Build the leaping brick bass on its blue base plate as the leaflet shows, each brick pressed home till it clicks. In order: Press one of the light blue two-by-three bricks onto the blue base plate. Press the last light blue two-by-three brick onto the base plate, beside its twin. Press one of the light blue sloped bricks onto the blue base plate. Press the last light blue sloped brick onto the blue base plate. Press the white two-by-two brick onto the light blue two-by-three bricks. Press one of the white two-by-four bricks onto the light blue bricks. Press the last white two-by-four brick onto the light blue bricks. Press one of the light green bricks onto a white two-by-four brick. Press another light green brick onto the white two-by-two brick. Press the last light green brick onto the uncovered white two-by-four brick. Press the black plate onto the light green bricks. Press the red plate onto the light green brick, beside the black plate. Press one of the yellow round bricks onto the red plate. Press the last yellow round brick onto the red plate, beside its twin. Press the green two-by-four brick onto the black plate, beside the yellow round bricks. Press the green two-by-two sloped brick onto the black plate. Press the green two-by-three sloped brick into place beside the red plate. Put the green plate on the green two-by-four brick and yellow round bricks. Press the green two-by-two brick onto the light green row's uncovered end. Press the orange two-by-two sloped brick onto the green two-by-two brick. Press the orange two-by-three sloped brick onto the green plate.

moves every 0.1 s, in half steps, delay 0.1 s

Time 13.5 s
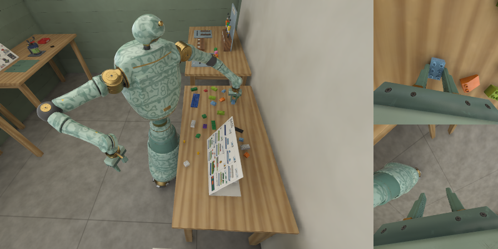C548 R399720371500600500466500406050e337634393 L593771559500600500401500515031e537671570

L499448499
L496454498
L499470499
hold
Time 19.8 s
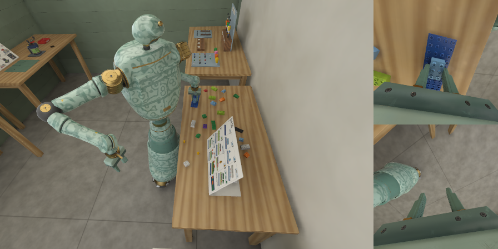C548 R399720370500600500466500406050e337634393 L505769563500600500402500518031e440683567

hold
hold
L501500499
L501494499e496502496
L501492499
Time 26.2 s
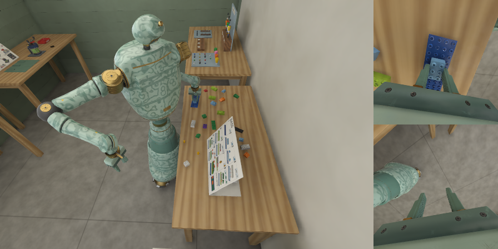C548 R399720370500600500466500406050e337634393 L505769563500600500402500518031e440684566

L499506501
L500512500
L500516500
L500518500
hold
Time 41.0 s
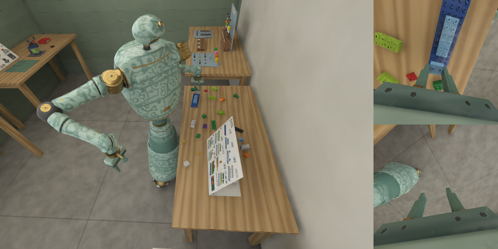C548 R399720370500600500466500406050e337634393 L510759585500600500401500516031e444681573

L497522500
hold
hold
L500500500
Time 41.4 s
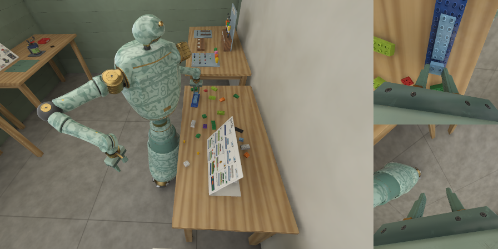C548 R399720371500600499466500406050e337634393 L509763585500600500402500517031e443682571

L500502500
L499510499
L500518497
L500522497500498500500
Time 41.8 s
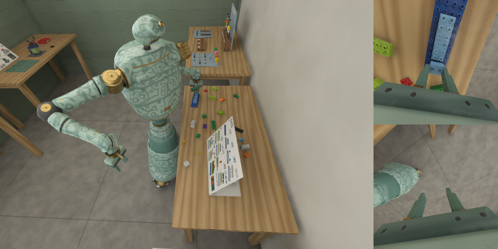C548 R399720371500600499466500406050e337634393 L509765584500600500402500517031e443683571

L499518499
L499514499
L501510499
L501508499
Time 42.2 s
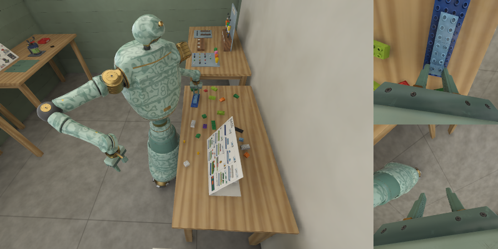C548 R399720371500600500466500406050e337634393 L508768584500600500401500516031e444684570

L501506499
L500508500
L500514500e506510492
L500516500
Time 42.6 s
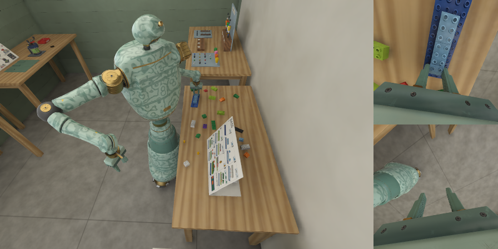C548 R399720370500600500466500406050e337634393 L509769584500600500401500517031e444685569

L500516500
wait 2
L500508500
L500504500
L500502500
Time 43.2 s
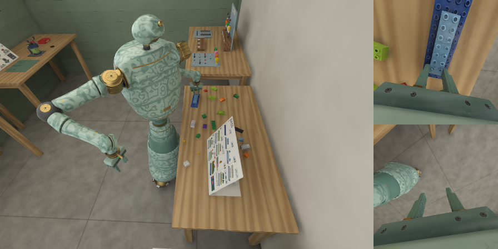C548 R399720370500600500466500406050e337634393 L509770584500600500401500517031e445686569

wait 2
L499506501
L499508501
L499514501
L499516501
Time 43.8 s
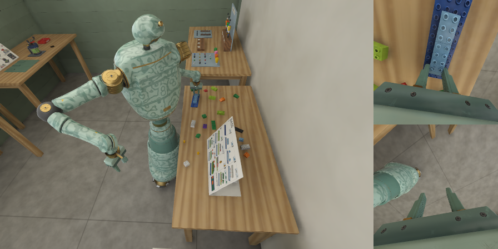C548 R399720370500600500466500406050e337634393 L509770584500600500401500517031e445686569

L499518501
L499516501
L499508501
L499502501
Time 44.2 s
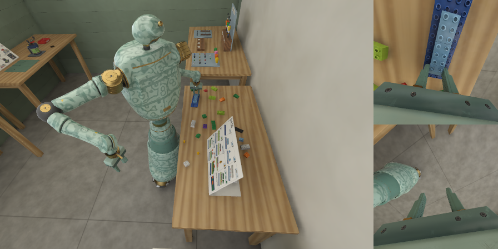C548 R399720370500600500466500406050e337634393 L509770584500600499401500517031e445686569

L499500501
hold
hold
L500500500501500501514
hold
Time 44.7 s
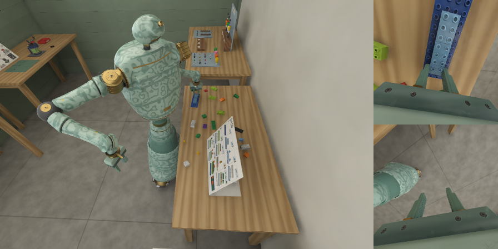C548 R399720371500600500466500406050e337634393 L509770584500600500401500516031e444685569

hold
hold
L500490500500500500504
L500472500
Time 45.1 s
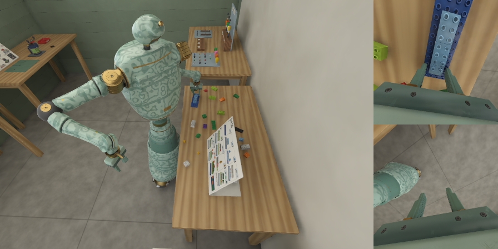C548 R399720371500600499466500406050e337634393 L509770584500600500401500516045e444686569

L510442496e491482514
L529412488500502500500e500478527
L555396478e521476545
L574396469499502501500e549496542
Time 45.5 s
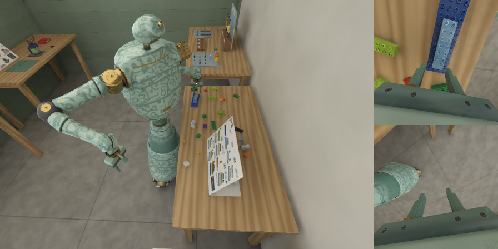C548 R399720371500600499466500406050e337634393 L510762583500600500401500516049e443682572

L588404464497504503500e575504548
L599414458e600496561
L608426452497504503500e621484569
L611440447497504503500e635480559
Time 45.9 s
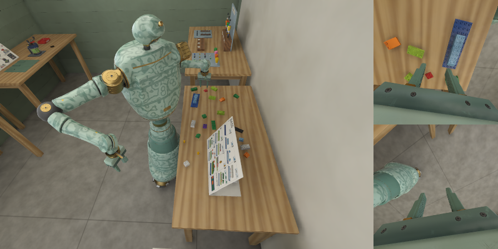C548 R399720371500600500466500406050e337634393 L529739576499600500402499519049e457681583

L611454444e641480541
L608466444499504501500e636482523
L589478453e611488508
L561488467e575494497
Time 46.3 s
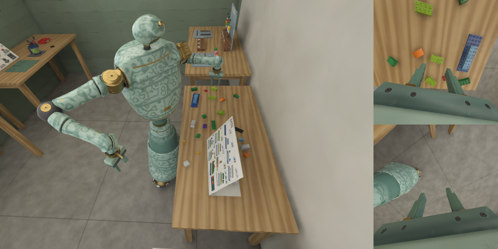C548 R399720371500600500466500406050e337634393 L552729565498600499402498521049e486677592

L532494482
L512498492
hold
hold
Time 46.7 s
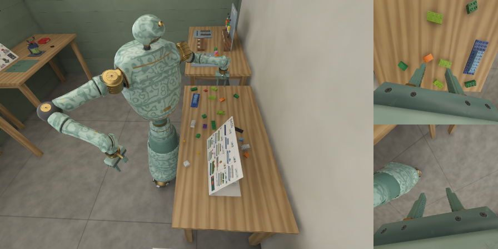C548 R399720371500600499466500406050e337634393 L560727560498600499402498522049e496676591

hold
B502499500
B506494500
B512488500
B518481500
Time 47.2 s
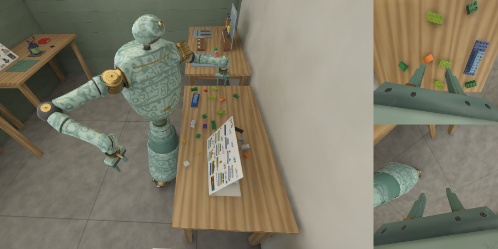C548 R399720370500600499466499406050e337634392 L560727560498600499402498522049e496676590

B524475500
L500498497 B529470499
B533467499
B535464500
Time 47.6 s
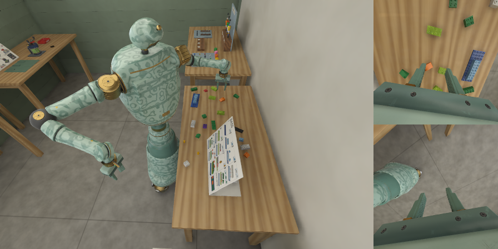C548 R398720356500600499466499406050e335634379 L559727546498600499402498522049e495676577

B537462500
B537462500
B536463499
B533466500
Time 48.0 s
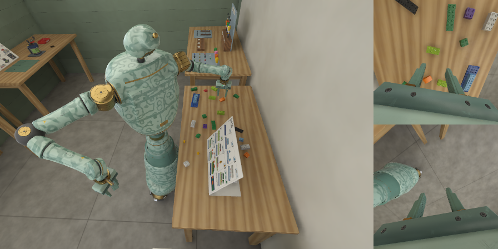C548 R396720334500600500466500406050e334634357 L558727524498600499402498522049e494676555

B530469500
B526474500
B521479499
B515485500
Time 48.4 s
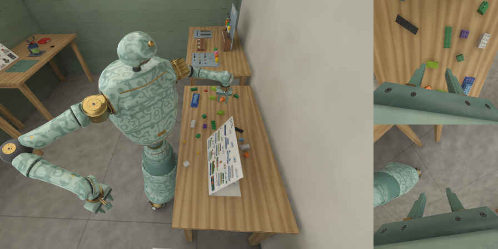C548 R395720316500600500466500406050e332634339 L557727506498600499402498522049e492676537

B508492500
R500498503500498500500
hold
R500498503500500500500
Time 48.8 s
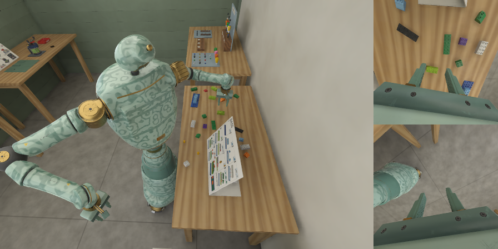C548 R394720310500600500466500406050e332634333 L556727500498600499403498522049e492676531

hold
hold
L509492489
L520484477
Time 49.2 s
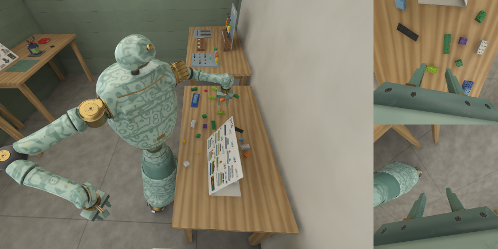C548 R394720311500600500466500406050e332634334 L556727500498600499402498522049e492676531

L542476454
L563470436500502500500
L581474423e609472472
L587486417499502501500e612476457
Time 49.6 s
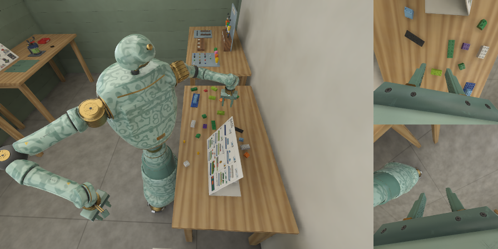C548 R394720311500600500466500406050e332634334 L564722492498600499403498523049e505671531

L585506419497502500500e604482448
R500500500 L579526424499504499500e590490441
L568546432e568510435
L556562437e547532429
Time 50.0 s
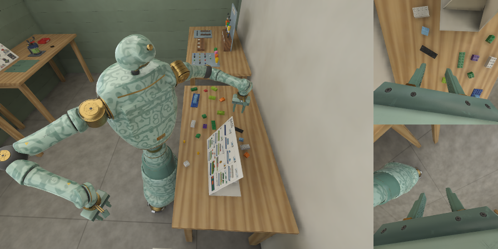C548 R394720311500600500466500406050e332634334 L582723475497600500403497525049e526667520

L545580436499504496500e527556422
L532594431e515570414
L518602430499504496500e502570412
L508608437
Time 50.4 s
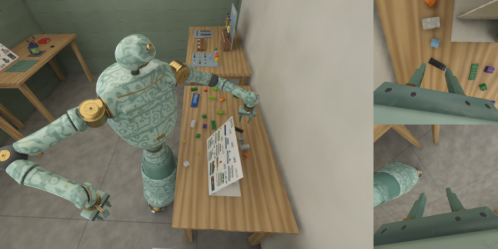C548 R394720311500600500466500406050e332634333 L591739462498600500404498527049e534676504

L501602453500502497500
L496592471500502497500
L497566487
L498542494
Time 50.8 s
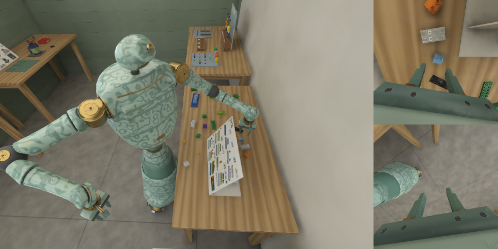C548 R394720311500600500466500406050e332634333 L592759452499600500404499528049e533686489

L497518497
hold
L499502499
hold
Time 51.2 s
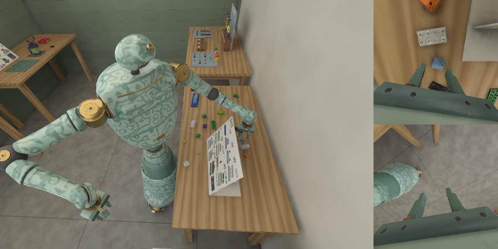C548 R394720311500600500466500406050e332634333 L592764451500600500404500528049e532688487

L500500500
L499500501
L492506500500504500500
L486514496499508499500
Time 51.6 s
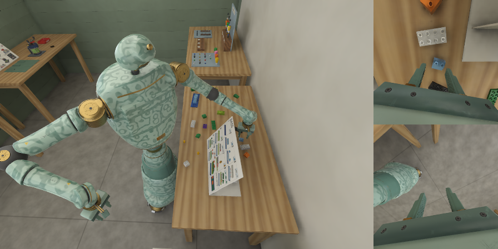C548 R394720311500600500466500406050e332634333 L592765451500600500404500529049e532688486

L489524497
L496528501
L499524501
L500518500500502500460
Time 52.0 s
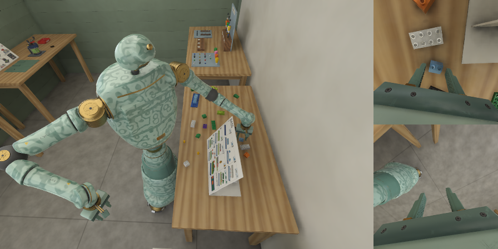C548 R394720311500600500466500406050e332634333 L590770451500600500405500532049e531689486

L500508500500502500460
L500502500500500500460
hold
L501498501
L501488501
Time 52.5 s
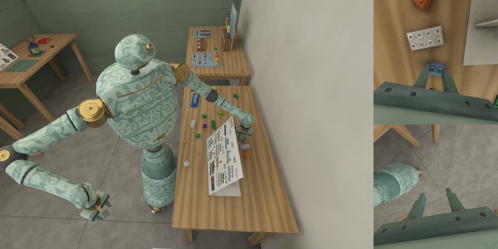C548 R394720311500600500466500406050e332634333 L590771451500600500405500532031e531689484

L501474501
L500450506500494500500
L501428513500486500500
L504408534500466500500
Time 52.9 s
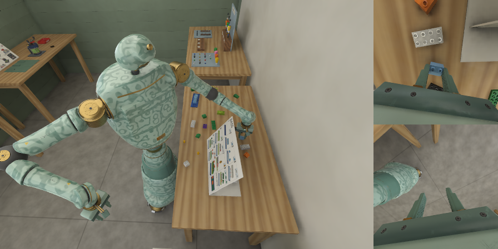C548 R394720311500600500466500406050e332634333 L590764452501600500404501530031e531688488

L502398557500444503500
L494402575500430503500
L484418581500424503500e484452584
L472436586499422501500e470458583
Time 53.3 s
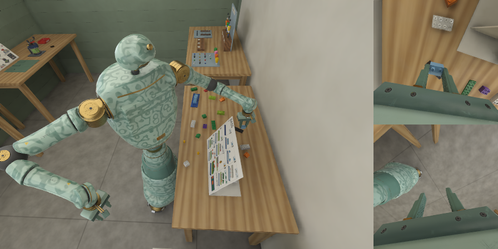C548 R394720311500600500466500406050e332634333 L591747462501600500400501496031e531680503

L461450591499422501500e457462581
L449464596500422503500e442470576
L440476599500420503500e427482568
L432486601500420503500e412494560
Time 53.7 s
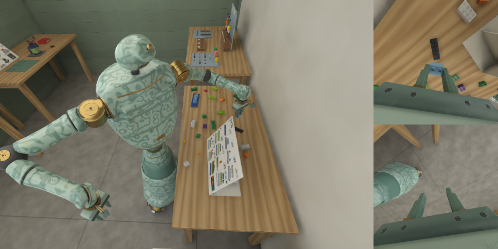C548 R394720311500600500466500406050e332634334 L582735483501600500421501439031e522673519

L426494603501420501500
L419502604501420501500
L416508604500420500500
L410512604500422500500e385504525
